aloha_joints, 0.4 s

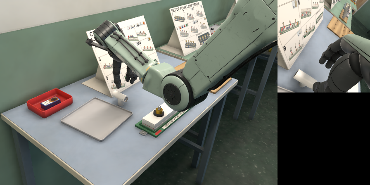R joints 13 25 79 -37 -96 73, 625 -244 112, -1 0 -100, -6 -100 0, 48, tips 19 22 149, 31 89 150, 8 90 150, -13 48 80. Torso joints 729. Base. Camera 57 527 624, 47 -73 -50, -82 -57 7
[0.222, 0.442, 1.384, -0.643, -1.684, 1.280, 0.42, 0.019, 0.022, 0.149, 0.031, 0.089, 0.150, 0.008, 0.090, 0.150, -0.013, 0.048, 0.080, 0.729, 0.000, 0.000, 0.000]

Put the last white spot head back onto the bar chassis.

[0.211, 0.447, 1.272, -0.636, -1.598, 1.357, 0.42, 0.019, 0.022, 0.149, 0.031, 0.089, 0.150, 0.008, 0.090, 0.150, -0.013, 0.049, 0.079, 0.729, 0.000, 0.000, 0.000]
